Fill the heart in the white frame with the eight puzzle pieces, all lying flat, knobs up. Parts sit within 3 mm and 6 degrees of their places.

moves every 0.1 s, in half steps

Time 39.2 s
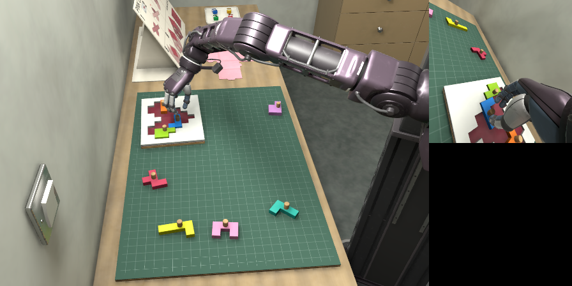C542 R474677485500600500419500441022t513522605i520557605m506557605r492534555l482533550e523605452

R555498510500538500500
R569498516500546500500
R579498519500554500500
R586500519501558498500
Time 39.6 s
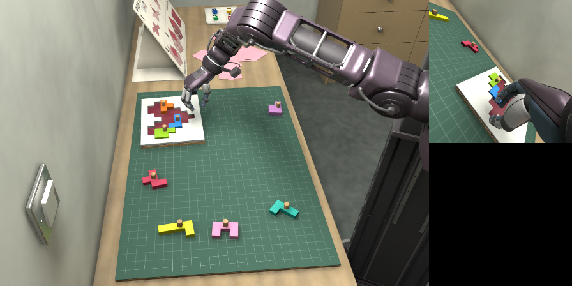C542 R488677489499600500404499471022t513522605i520557605m506557605r492534555l482533550e525594449

R589500519501560498500
R591498520501560498500
R588500520498560499500
R588500520498560499500
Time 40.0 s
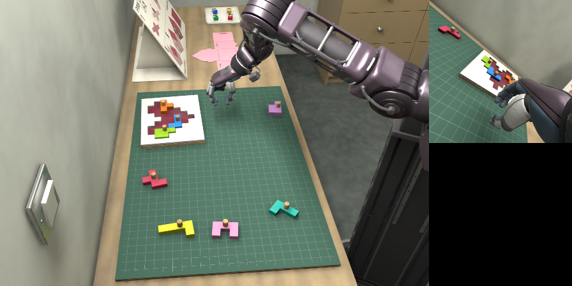C542 R506677493500600500401500513022t513522605i520557605m506557605r492534555l482533550e527588446

R586500519500562500500e499494492
R588498520501560498500
R588500520501560498500
R586500519501560498500
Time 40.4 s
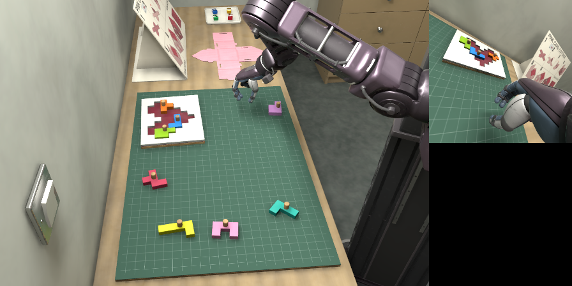C542 R524677498500600500415500553022t513522605i520557605m506557605r492534555l482533550e527586445

R586500519500560500500
R586500519500558500500
R584500520500556500500
R573502517500550497500
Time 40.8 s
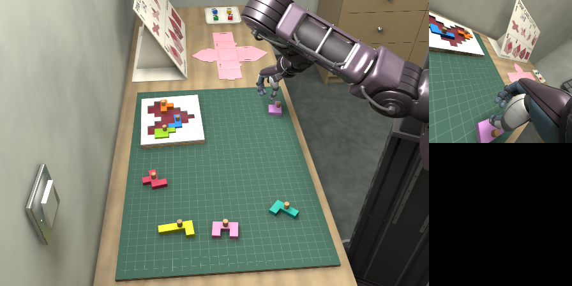C542 R541678502499600500443500582022t513522605i520557605m506557605r492534555l482533550e527588447

R561506512500542497500
R542514508501528498500
R523520503500516500500
R510514500500508500500
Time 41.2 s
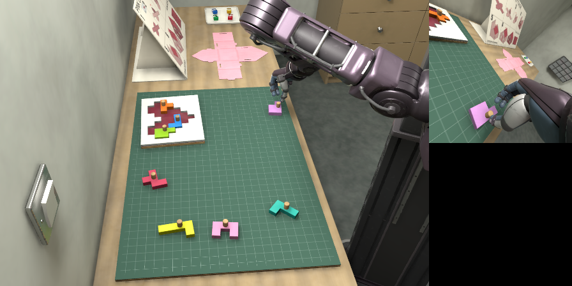C542 R548681504500600500459500591022t513522605i520557605m506557605r492534555l482533550e526592449

hold
hold
hold
R501508496
R501516496
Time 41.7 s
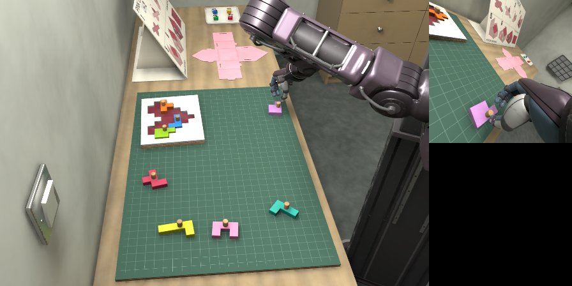C542 R548681504500600500459500591022t513522605i520557605m506557605r492534555l482533550e526593449

R500524497
R500526497t500506500i500495500m500494500
R501524498
R501516498i500495500m500494500
